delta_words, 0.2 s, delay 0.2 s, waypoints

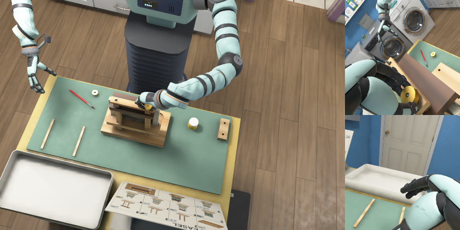R -396 1092 602, 54 79 -31, -35 -13 -93, 79, tips 13 -7 104, 20 85 105, 5 85 105. L 1 992 467, 0 100 1, 95 0 -30, 20, tips 13 -23 104, 20 -57 105, 5 -55 105. Base. Camera 1312, 8 91 40, 100 -9 0

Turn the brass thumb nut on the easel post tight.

R right 1 up 1 away 1 open 1t500500500i500500500m500501500 L away 1 cw 5 close 13t499500500i500500501m500499500 B500500500
